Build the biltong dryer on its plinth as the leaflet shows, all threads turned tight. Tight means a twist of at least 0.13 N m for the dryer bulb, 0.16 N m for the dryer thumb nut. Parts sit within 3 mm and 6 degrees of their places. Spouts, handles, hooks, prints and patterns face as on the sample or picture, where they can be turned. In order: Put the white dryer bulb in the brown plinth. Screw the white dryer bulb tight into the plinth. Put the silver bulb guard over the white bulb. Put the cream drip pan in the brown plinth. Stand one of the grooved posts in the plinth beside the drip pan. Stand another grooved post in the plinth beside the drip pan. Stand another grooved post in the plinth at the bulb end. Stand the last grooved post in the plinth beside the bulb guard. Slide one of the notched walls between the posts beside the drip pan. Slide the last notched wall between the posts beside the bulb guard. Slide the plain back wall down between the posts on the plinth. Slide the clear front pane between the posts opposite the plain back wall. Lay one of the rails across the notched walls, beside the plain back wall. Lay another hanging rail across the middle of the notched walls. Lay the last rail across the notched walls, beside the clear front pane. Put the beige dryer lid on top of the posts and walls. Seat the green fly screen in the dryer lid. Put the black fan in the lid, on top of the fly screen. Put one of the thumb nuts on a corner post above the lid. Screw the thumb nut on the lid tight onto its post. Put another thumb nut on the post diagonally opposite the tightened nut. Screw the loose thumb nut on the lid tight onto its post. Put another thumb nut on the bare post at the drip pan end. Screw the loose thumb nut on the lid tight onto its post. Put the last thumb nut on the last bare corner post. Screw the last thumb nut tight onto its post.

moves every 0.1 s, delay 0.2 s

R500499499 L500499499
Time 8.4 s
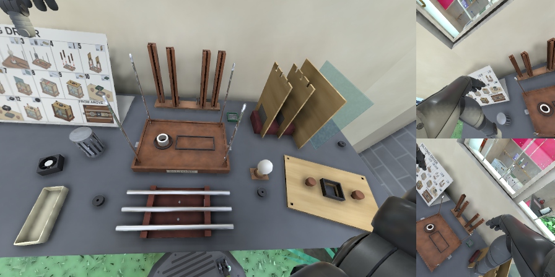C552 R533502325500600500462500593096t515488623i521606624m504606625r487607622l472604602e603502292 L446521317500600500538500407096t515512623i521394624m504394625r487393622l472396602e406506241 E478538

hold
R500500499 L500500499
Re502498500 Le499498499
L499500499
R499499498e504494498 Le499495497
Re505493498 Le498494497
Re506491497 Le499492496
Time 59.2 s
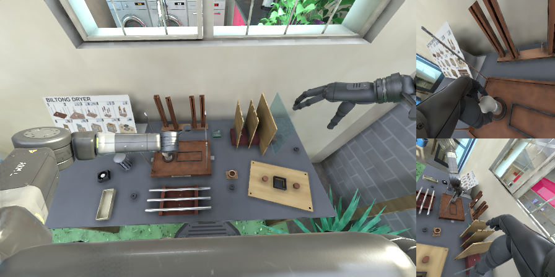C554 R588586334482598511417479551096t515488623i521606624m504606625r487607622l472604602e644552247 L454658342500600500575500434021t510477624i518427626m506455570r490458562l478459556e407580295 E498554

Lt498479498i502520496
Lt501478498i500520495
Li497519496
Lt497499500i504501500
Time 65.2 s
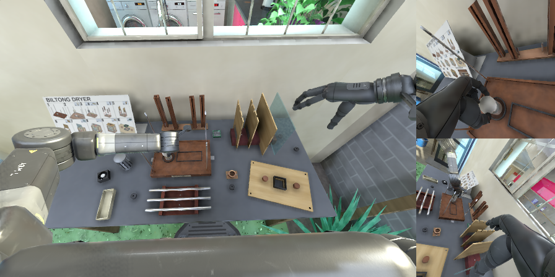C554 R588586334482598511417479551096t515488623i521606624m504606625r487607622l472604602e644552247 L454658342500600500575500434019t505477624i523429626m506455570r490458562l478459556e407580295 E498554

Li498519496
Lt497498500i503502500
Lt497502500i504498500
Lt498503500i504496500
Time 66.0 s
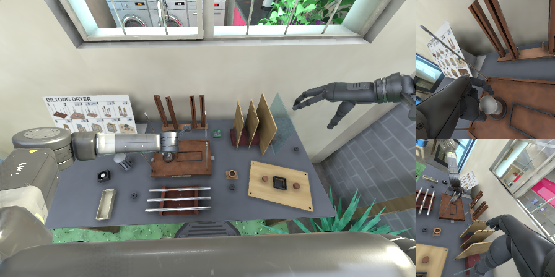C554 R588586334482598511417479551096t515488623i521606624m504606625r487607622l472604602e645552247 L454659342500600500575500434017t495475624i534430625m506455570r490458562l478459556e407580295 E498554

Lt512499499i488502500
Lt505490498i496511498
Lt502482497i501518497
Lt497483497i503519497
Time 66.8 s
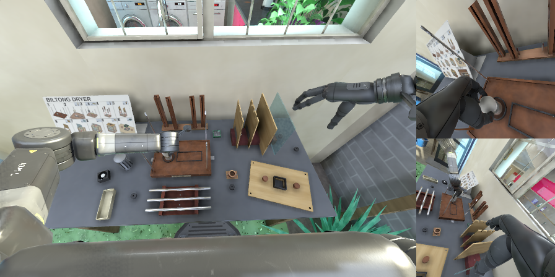C554 R588586334482598511417479551096t515488623i521606624m504606625r487607622l472604602e645552247 L454658342500600500575500434022t512478624i515427626m506456570r490458562l478459556e407580295 E498554

Lt497480497i506519495
Lt498479498i504519496
Lt500478499i501520496
Lt503479499i499519496
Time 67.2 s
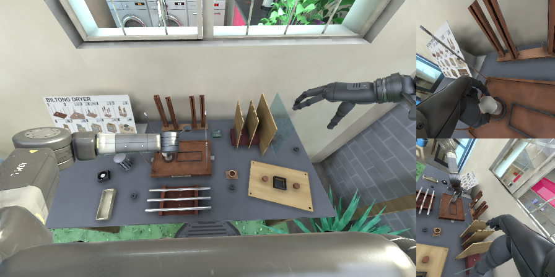C554 R588586334482598511417479551096t515488623i521606624m504606625r487607622l472604602e644552247 L454659342500600500575500434018t502476624i525430625m506455570r490458562l478459556e407580295 E498554

Lt497497500i504503500
Lt497501500i504499500
Lt497503500i504497500
Lt500504500i501495499
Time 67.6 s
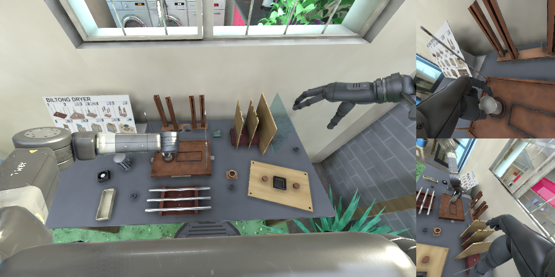C554 R588586334482598511417479551096t515488623i521606624m504606625r487607622l472604602e644552247 L454658342500600500575500434011t494471624i533435626m506455570r490458562l478459556e407580295 E498554

Lt508508501i494492500
Lt517510501i485491500
Lt520508500i480493500
Lt515503499i485499500
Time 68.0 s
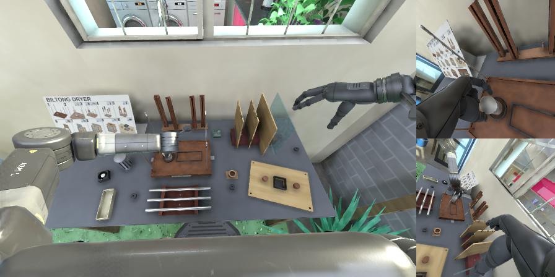C554 R588586334482598511417479551096t515488623i521606624m504606625r487607622l472604602e645552247 L454659342500600500575500434020t498477625i531428626m506455570r490458562l478459556e407580295 E498554

Lt508493498i494507499
Lt503485497i500516498
Lt501482497i502519497
Lt497484497i503518497
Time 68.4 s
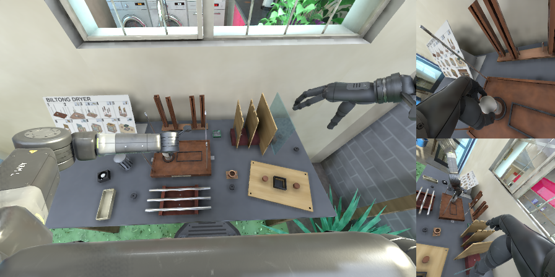C554 R588586334482598511417479551096t515488623i521606624m504606625r487607622l472604602e645552247 L454659342500600500575500434024t515479624i514425625m506455570r490458562l478459556e407580295 E498554

Lt496484497i504518496
Lt495483497i505518496
Lt496482497i505519495
L499500499t496481497i505519495
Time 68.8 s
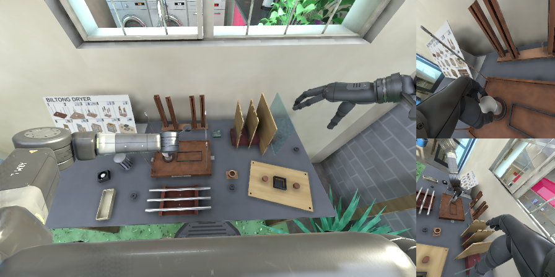C554 R588586334482598511417479551096t515488623i521606624m504606625r487607622l472604602e645552247 L454658342500600500575500434022t512478624i516427626m506455570r490458562l478459556e407580295 E498554

Lt497479497i504520495
Lt499478497i503520495
L498500499t501479498i500519495
Lt504480499i497518496
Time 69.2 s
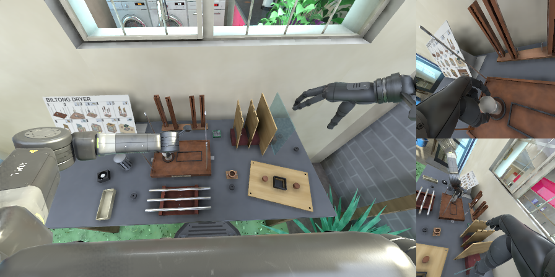C554 R588586334482598511417479551096t515488623i521606624m504606625r487607622l472604602e644552247 L454659342500600500575500434016t501474624i527431626m506455570r490458562l478459556e407580295 E498554

Lt498499500i504501500
Lt497503500i505497500
Lt498504500i504496500
Lt504507500i497493500
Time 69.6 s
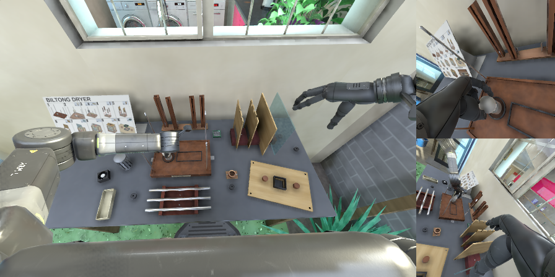C554 R588586334482598511417479551096t515488623i521606624m504606625r487607622l472604602e644552247 L454658342500600500575500434011t495471624i533435625m506455570r490458562l478459556e407580295 E498554

Lt513509500i488491500
Lt519509500i481491500
Lt518505500i483496500
Lt511497500i490504500
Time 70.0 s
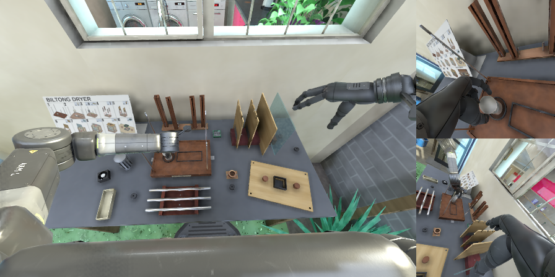C554 R588586334482598511417479551096t515488623i521606624m504606625r487607622l472604602e645552247 L454659342500600500575500434023t502479625i528426626m506455570r490458562l478459556e407580295 E498554

Lt505488498i498513498
Lt501482497i501518497
Lt497484496i503518496
Lt496484497
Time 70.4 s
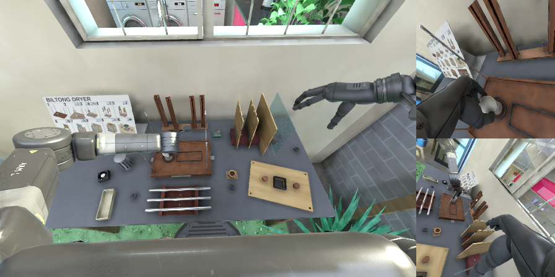C554 R588586334482598511417479551096t515488623i521606624m504606625r487607622l472604602e645552247 L454659342500600500575500434023t516479624i514426625m506455570r490458562l478459556e407580295 E498554

Lt495483496i504518496
Lt495482497i505518496
L499500499t495481497i506519496
Lt495480497i506520495
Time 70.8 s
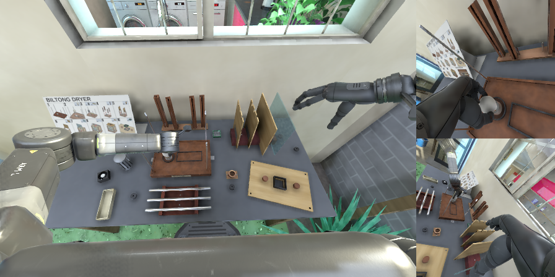C554 R588586334482598511417479551096t515488623i521606624m504606625r487607622l472604602e645552247 L454659342500600500575500434022t512478624i516427626m506455570r490458562l478459556e407580295 E498554

Lt496478497i504520495
Lt498478497i502521495
Lt498477498
Lt500483499i498514497
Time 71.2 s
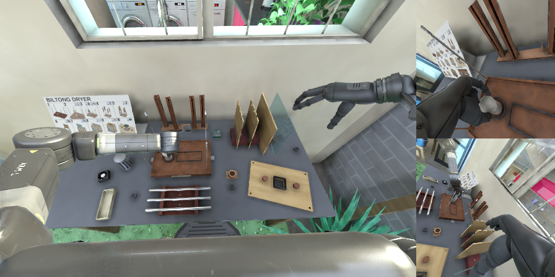C554 R588586334482598511417479551096t515488623i521606624m504606625r487607622l472604602e644552247 L455658342500600500575500434017t506476625i528431625m506455570r490458562l478459556e407580295 E498554

Lt496490499i500505499
Lt490497498i504497501
Lt489499497i505495500
Lt496503498i500492500
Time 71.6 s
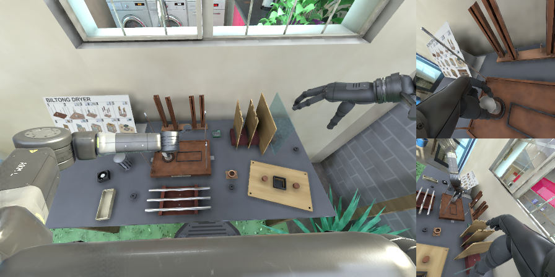C554 R588586334482598511417479551096t515488623i521606624m504606625r487607622l472604602e644552247 L455658342500600500575500434013t502474626i532437625m506455570r490458562l478459556e406580295 E498554

Lt508508500i492490500
Lt516510500i484490500
Lt517507500i484493500
Lt499499500i500501500
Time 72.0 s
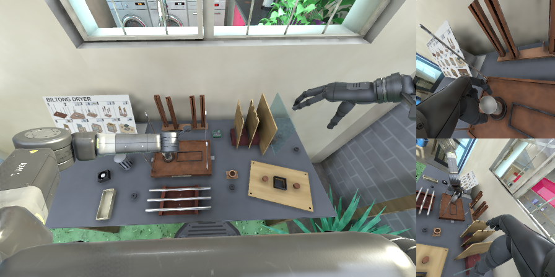C554 R588586334482598511417479551096t515488623i521606624m504606625r487607622l472604602e645552247 L454659342500600500575500434021t500478625i529427625m506455570r490458562l478459556e407580295 E498554

Lt505502500i496500500m500501504r500500502l500501502
Lt505502500i496500500l500502503
Li494499500
Lt504495500i497501500r500501503l501501502
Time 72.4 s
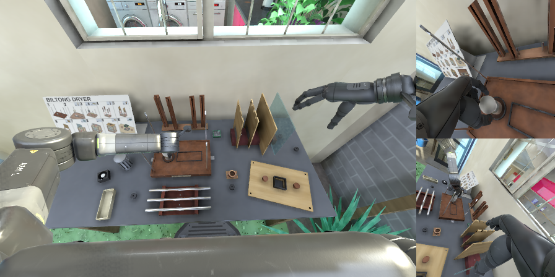C554 R588586334482598511417479551096t515488623i521606624m504606625r487607622l472604602e644552247 L454659342500600500575500434027t509482625i520424625m506456572r490458563l478460557e407580295 E498554

Lt501494500i499504500
L499499500500501499500t500494500i499505500
L499499500500505499500t500499500i500501500
L499499499500510500500t500494499i500505499r500500499
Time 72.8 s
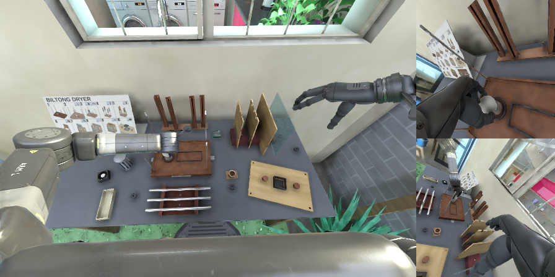C554 R588586334482598511417479551096t515488623i521606624m504606625r487607622l472604602e645552247 L454659342500600500575500434024t515479625i515425625m506456574r490459566l479461559e407580295 E498554

L499500499500513500500t501487497i501511498m500500497r500500497l500500498
L499500500500512500500t501483496i502516497
L499499500500510500500t500484496m500500497r500500497l501500497
L499499500501508500500t498483496i502516497m500500497r500500497
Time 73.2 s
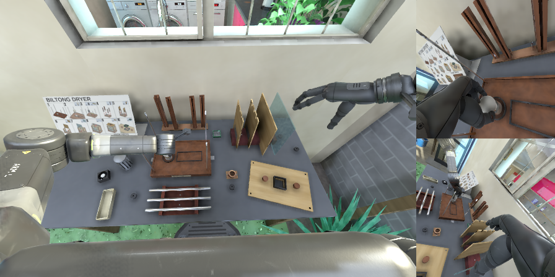C554 R588586334482598511417479551096t515488623i521606624m504606625r487607622l472604602e645552247 L454659342500600500564500423022t517478625i515426625m506456572r490459564l479461558e404579293 E498554

Lm500500497l501499497
Lt496484496m500500497r500500497
L499499500500501500500m500500497l500500498
Lm500500497r499500497l500500498
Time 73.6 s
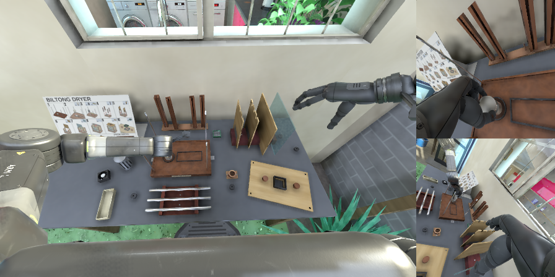C554 R588586334482598511417479551096t515488623i521606624m504606625r487607622l472604602e645552247 L454659342500600500557500418021t518478624i514427625m506456569r491459561l479460555e402578292 E498554

hold
Lt495484496i503516497m500500497r500499498l500499498
L499499500500503499500
L499499500500506500500
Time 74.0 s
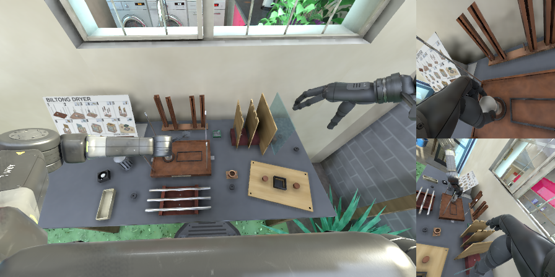C554 R588586334482598511417479551096t515488623i521606624m504606625r487607622l472604602e645552247 L454659342500600500557500418021t518478624i514427625m506456565r490460558l479460553e402578292 E498554

L499500499500505500500t494484496m500499499r499499499l500499499
L499500499
hold
Lt493484496r500499499
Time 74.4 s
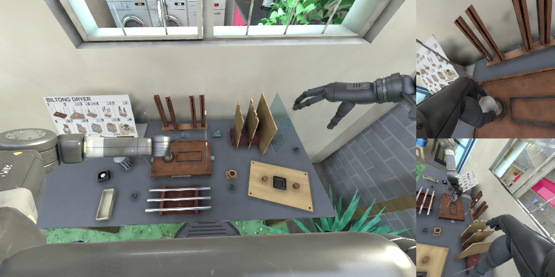C554 R588586334482598511417479551096t515488623i521606624m504606625r487607622l472604602e644552247 L454659342500600500552500415021t518478624i514427625m506456563r490458557l479459551e401578291 E498554

Lt494487497i503513498
Lt498495499i501505499
Lt500501500i500499500r500501500
hold
L499499499500501500500t499502500i500498500
Lt499502500i500498500
Lt499506500i500495500m500500501r500500501l500500501
Lt498510500i500492500m500501505r500501502l500501504
Lm500502507r500501506l500501503
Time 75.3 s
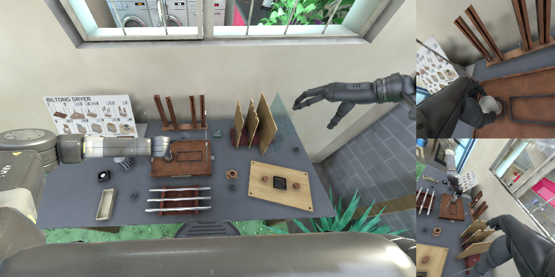C554 R588586334482598511417479551096t515488623i521606624m504606625r487607622l472604602e645552247 L454659342500600500552500414025t518480625i514424625m506455563r490459556l478459551e401578291 E498554

Lt498505500m500501507r500501504l501502505
Li501499500m500500506l500500503
Lm500499504r500500502l500500503
Lt499500500r500500502l500500502
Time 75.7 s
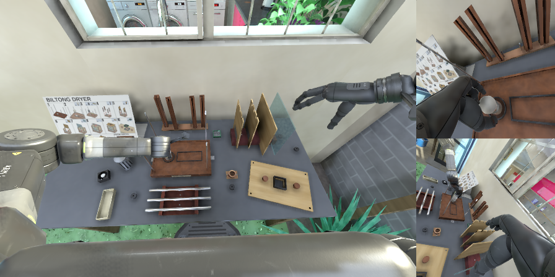C554 R588586334482598511417479551096t515488623i521606624m504606625r487607622l472604602e645552247 L454659342500600500552500414037t516489625i514416625m506457569r490460561l478460555e401578291 E498554

Lm500500502r500500502
Lm500500501r500500502l501500501
Lr500500502l501500501
L499500500r500500502
L499499500e501497502
L499493500r500500501e499493502
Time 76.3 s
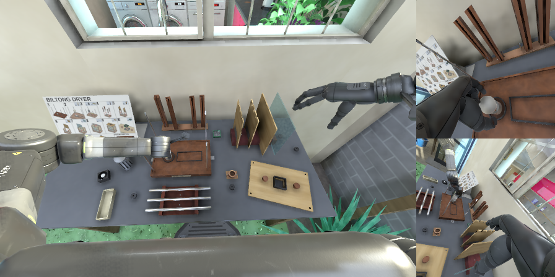C554 R588586334482598511417479551096t515488623i521606624m504606625r487607622l472604602e645552247 L454659342500600500552500414038t515490625i515416625m506456574r490460565l479460559e401578291 E498554

L499485500
L499476500
L499471499
L499475499
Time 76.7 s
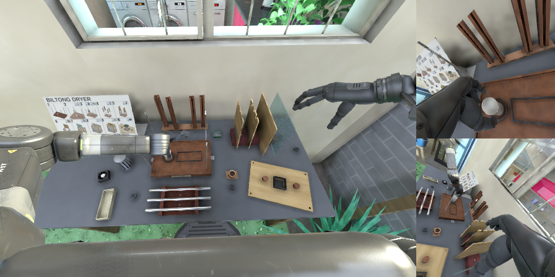C554 R588586334482598511417479551096t515488623i521606624m504606625r487607622l472604602e645552247 L454655342500600500552500414038t515490625i515416625m506456574r490460566l479460559e400575292 E498554

L499484499
L499491500
hold
hold
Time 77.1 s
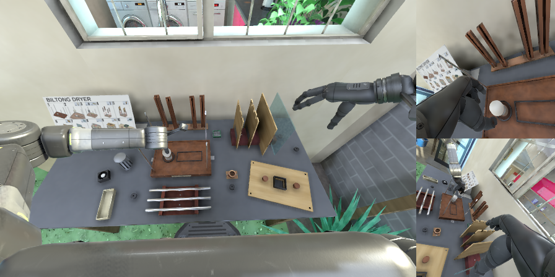C554 R588586334482598511417479551096t515488623i521606624m504606625r487607622l472604602e645552247 L454645342500600500552500414038t515490625i515416625m506456574r490460566l479460559e398571291 E498554

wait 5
Lt500501500i500499500
Lt500505501i501494501m499500510
Lt500512500i504486500m498488532
Lt500518499i506482499m499459547
Lt500517498i506485498m500445538
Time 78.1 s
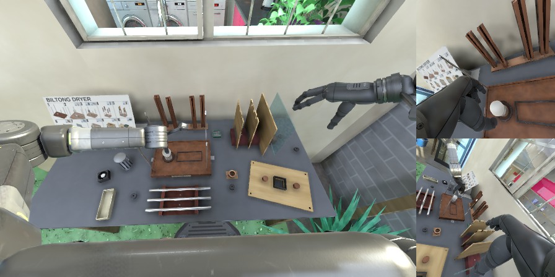C554 R588586334482598511417479551096t515488623i521606624m504606625r487607622l472604602e645552247 L454645342500600500552500414043t515493625i516412626m506457580r490460566l479460559e398571291 E498554

Li505491499m502451519
Lm502472503
Lm501488500
hold
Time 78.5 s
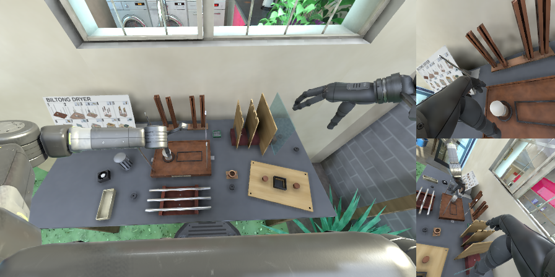C554 R588586334482598511417479551096t515488623i521606624m504606625r487607622l472604602e645552247 L454645342500600500552500414096t515511623i523394624m506401626r490460566l479460559e398571291 E498554

L499496500t500496501i500505501m500506500
L499489500t500490502i500510501m500512500e500492502
L499479500t500486501i500510500m500511500e498486502
L499465499t500488500m500510500
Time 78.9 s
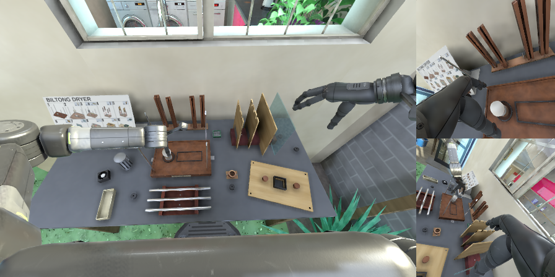C554 R588586334482598511417479551096t515488623i521606624m504606625r487607622l472604602e645552247 L454644342500600500552500414096t515510624i523400626m506398626r490460566l479460559e398571291 E498554

L497456497t500498500i500500499m500505500
L492453492500499500500t500498500i500503500m500504500
L485460483500498500500t500496500
L476472473500497500500t500500499i500501500e477482478
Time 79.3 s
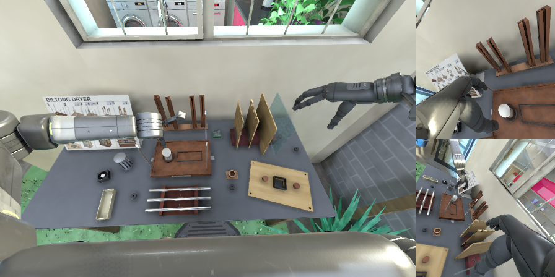C554 R588586334482598511417479551096t515488623i521606624m504606625r487607622l472604602e645552247 L454628341500600500552500414075t515498625i523407626m506409625r490460566l479460559e395563291 E498554

L469487467499496500500t500500499i501500500m500501500e474488471
L465499464499495500500t500501500i500501500
L461507467500494500500i500501500
L456510477500494500500
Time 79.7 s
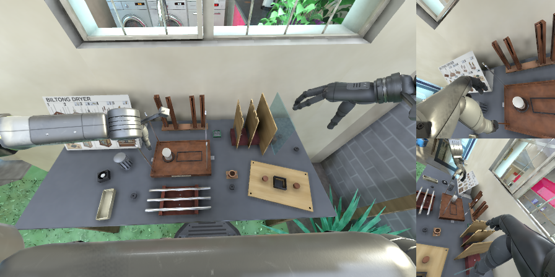C554 R588586334482598511417479551096t515488623i521606624m504606625r487607622l472604602e645552247 L443618329500600500556500417072t515497624i524409626m506411626r490460566l479460559e386556281 E498554

L451511490499494500500
L450511504499494500500m500499500
L452511516500494500500
L454513522500494500500
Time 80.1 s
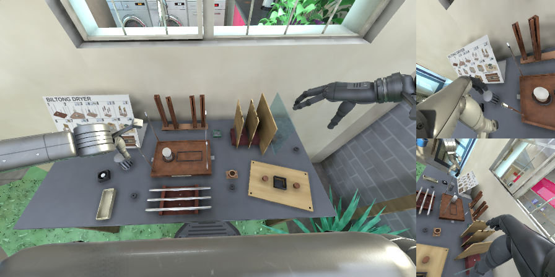C554 R588586334482598511417479551096t515488623i521606624m504606625r487607622l472604602e645552247 L424623321501600500564499423071t515496625i524410626m506411626r490460566l479460559e375557262 E498554

L460520522500494500500e499500496
L468531519500494501500e502504506
L480537513500495501500e504507512
L491538505500496500500
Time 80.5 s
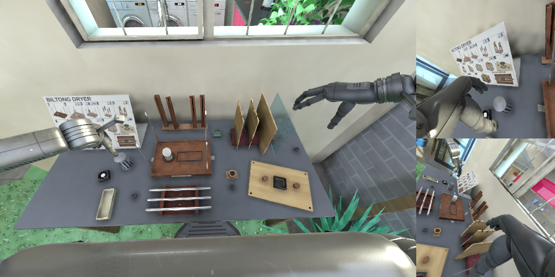C554 R588586334482598511417479551096t515488623i521606624m504606625r487607622l472604602e645552247 L405631329501600500570499429071t515496625i524410626m506410626r490460566l479460559e373557254 E498554

L497530502501497500500
L500520500501498500500
L501511500
L500505499500499500500
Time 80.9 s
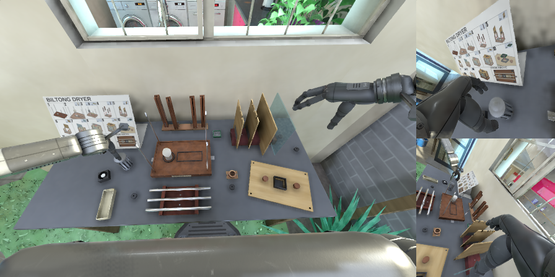C554 R588586334482598511417479551096t515488623i521606624m504606625r487607622l472604602e645552247 L401646331501600500574499433071t515496625i524410626m506410626r490460566l479460559e375561259 E498554

hold
L500499500
hold
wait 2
L500499501
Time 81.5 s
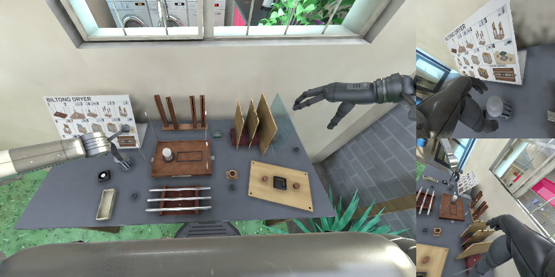C554 R588586334482598511417479551096t515488623i521606624m504606625r487607622l472604602e645552247 L401648331501600500575499434071t515496625i524410626m506410626r490460566l479460559e375562260 E498554

hold
L500499500
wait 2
L500506500
L500512500500500501500
L500518500
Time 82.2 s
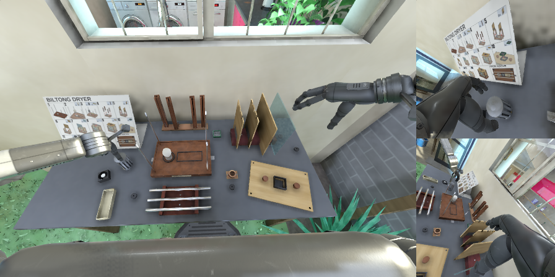C554 R588586334482598511417479551096t515488623i521606624m504606625r487607622l472604602e645552247 L401648332501600500575499434071t515496625i524410626m506410626r490460566l479460559e375562260 E498554

L499521500
L499518500
L500512500
L500506500
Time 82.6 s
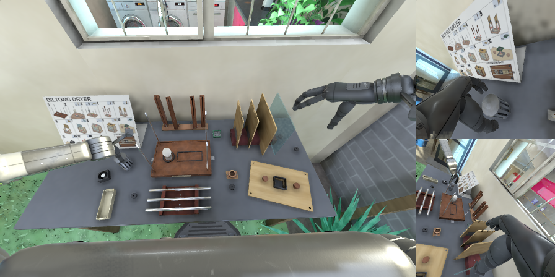C554 R588586334482598511417479551096t515488623i521606624m504606625r487607622l472604602e645552247 L401655331500600500575500434071t515496625i524410626m506410626r490460566l479460559e377566263 E498554

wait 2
Lt500498500i500502500m500503500
Lt500496500i500504500m500505500
hold
Lt500496500i500504500m500505500
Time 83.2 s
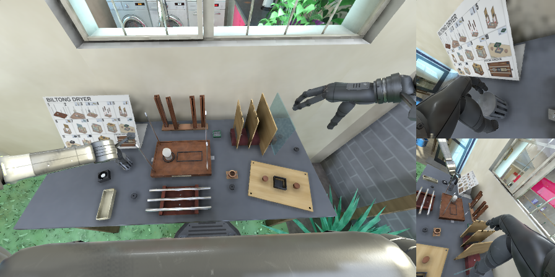C554 R588586334482598511417479551096t515488623i521606624m504606625r487607622l472604602e645552247 L401658332500600500575500434070t515496625i524411626m506410626r490460566l479460559e378567264 E498554

Lt500496500i500504500m500505500
Lt500496500i500504500m500505500
Lt500496500i500504500m500505500
Lt500496500i500505500m500505500
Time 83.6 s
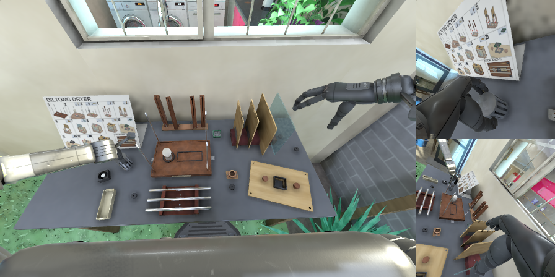C554 R588586334482598511417479551096t515488623i521606624m504606625r487607622l472604602e645552247 L401658332500600500575500434060t515491625i524416626m506417626r490460566l479460559e378567264 E498554

Lt500496500i500505500m500505500
Lt500496500i500505500m500506500
Lt500501500i500506500m500500499
Lt500498500i500501500m500502500
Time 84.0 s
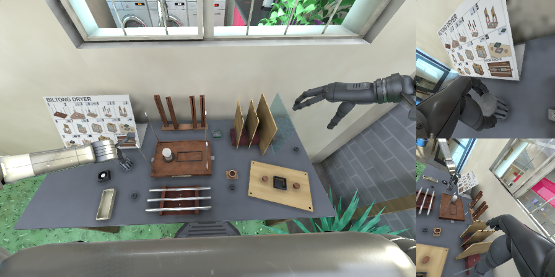C554 R588586334482598511417479551096t515488623i521606624m504606625r487607622l472604602e645552247 L401658332500600500575500434050t515488625i524422626m506423626r490460566l479460559e378567264 E498554

Lt500493499i500502499m500503499r500500499
Lt500487499i500503499m500506499r500500497l500500497
Lt501487498i499505499
Lt501487498i499506499m500507498r500500497
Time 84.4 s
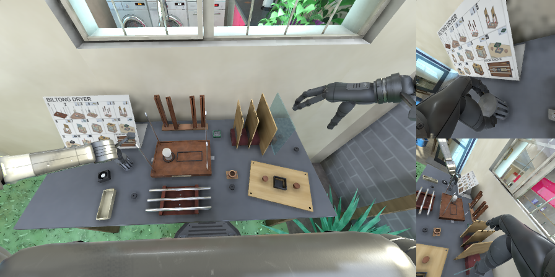C554 R588586334482598511417479551096t515488623i521606624m504606625r487607622l472604602e645552247 L401658332500600500575500434049t515488624i524423625m506424626r490460565l479460559e378567264 E498554

Lr500500497l501499498
Lt501488499l501499498
Lr500500497l500499498
hold
L500497500r500499497l500500498
L500494500
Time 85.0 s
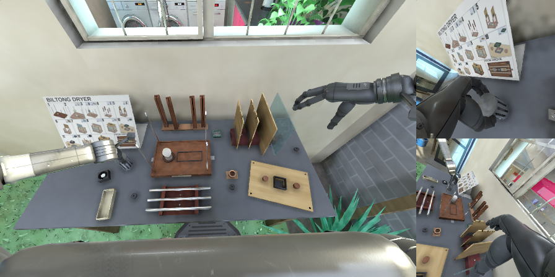C554 R588586334482598511417479551096t515488623i521606624m504606625r487607622l472604602e645552247 L401658332500600500575500434048t515487624i524424625m506424625r490460560l479459554e378567264 E498554

L501489500t501487499l500499498
L503484500r499499498l500499498
L510479502e499491502
L518475503
